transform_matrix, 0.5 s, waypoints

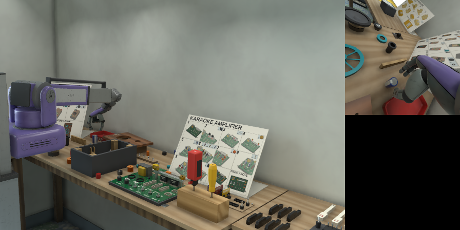R 614 360 89, 0 -1 -100, -57 82 0, 42, tips 15 19 122, 24 76 123, 6 76 123, -8 32 78, -19 32 71. Base. Camera -685 -1486 646, 71 67 -21, 69 -72 3
matrix: -0.823 -0.568 0.001 0.614 -0.568 0.823 -0.005 0.360 0.002 -0.004 -1.000 0.089; gripper: 0.042; thumb: 0.015 0.019 0.122; index: 0.024 0.076 0.123; middle: 0.006 0.076 0.123; ring: -0.008 0.032 0.078; little: -0.019 0.032 0.071
base: 0.000 0.000 0.000

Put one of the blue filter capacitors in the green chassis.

matrix: -0.792 -0.610 0.000 0.606 -0.610 0.792 -0.006 0.363 0.004 -0.005 -1.000 0.040; gripper: 0.043; index: 0.024 0.077 0.123; little: -0.018 0.032 0.071
